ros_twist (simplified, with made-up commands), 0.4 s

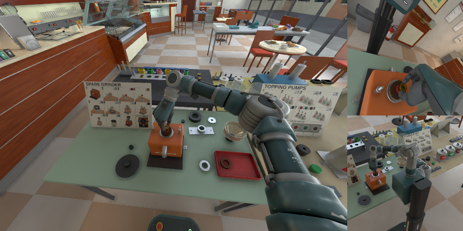R 481 79 189, -1 1 -100, -87 49 1, 10, tips 15 29 124, 17 63 126, 6 45 63, -10 43 56, -22 42 51. Base. Head 6 46. Camera 135 7 632, 69 7 -72, 10 -99 0

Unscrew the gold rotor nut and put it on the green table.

twist: {linear: {x: 0.000, y: 0.000, z: 0.000}, angular: {x: 0.00, y: 0.00, z: 2.06}}
gripper: {position: 0.000}
thumb: {thumb_x: 0.000, thumb_y: 0.000, thumb_z: 0.000}
index: {index_x: 0.000, index_y: 0.000, index_z: 0.000}
middle: {middle_x: 0.000, middle_y: 0.000, middle_z: 0.000}
ring: {ring_x: 0.000, ring_y: 0.000, ring_z: 0.000}
little: {little_x: 0.000, little_y: 0.000, little_z: 0.000}
cmd_vel: {linear: {x: 0.000, y: 0.000}, angular: {z: 0.000}}
head: {pan: 0.00, tilt: 0.00}
